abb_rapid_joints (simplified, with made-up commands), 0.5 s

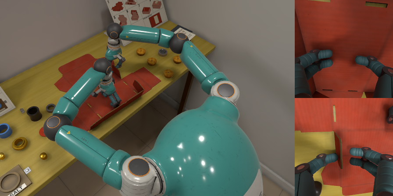R joints 118 46 -73 66 -82 91 136, 630 -99 43, 1 11 -99, -1 99 11, 23, tips 0 -21 130, 12 19 131, -12 19 130. L joints 110 43 -65 94 -90 94 75, 512 20 3, 1 -7 -100, 100 0 1, 44, tips 0 31 130, 12 -30 129, -12 -30 131. Torso joints 364. Base. Camera -80 407 883, 42 -47 -78, -70 -71 5
T_ROB_R: MoveAbsJ [118.2,46.4,-72.6,65.9,-81.7,90.9,135.6], v10, fine, tool0;
T_ROB_R: g_MoveTo 22.9;
T_ROB_R: Set_thumb [0.0,-21.0,130.1];
T_ROB_R: Set_index [11.5,19.1,130.7];
T_ROB_R: Set_middle [-11.5,18.8,130.5];
T_ROB_L: MoveAbsJ [109.8,43.1,-64.8,93.9,-90.4,93.7,74.8], v10, fine, tool0;
T_ROB_L: g_MoveTo 44.4;
T_ROB_L: Set_thumb [0.0,31.4,129.7];
T_ROB_L: Set_index [11.5,-30.0,129.5];
T_ROB_L: Set_middle [-11.5,-30.2,130.8];
Set_torso [364.2];
Set_base [0.0,0.0,0.0];

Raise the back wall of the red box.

T_ROB_R: MoveAbsJ [120.0,43.9,-77.3,63.4,-86.0,95.1,136.9], v60, fine, tool0;
T_ROB_R: g_MoveTo 7.3;
T_ROB_R: Set_thumb [0.0,-13.1,129.4];
T_ROB_R: Set_index [11.5,10.1,130.7];
T_ROB_R: Set_middle [-11.5,9.8,130.5];
T_ROB_L: MoveAbsJ [108.3,42.9,-65.9,94.8,-91.9,92.1,75.2], v30, fine, tool0;
T_ROB_L: g_MoveTo 56.0;
T_ROB_L: Set_thumb [0.0,32.4,130.7];
T_ROB_L: Set_index [11.5,-48.0,137.5];
T_ROB_L: Set_middle [-11.5,-32.0,132.8];
Set_base [0.1,0.1,0.0];
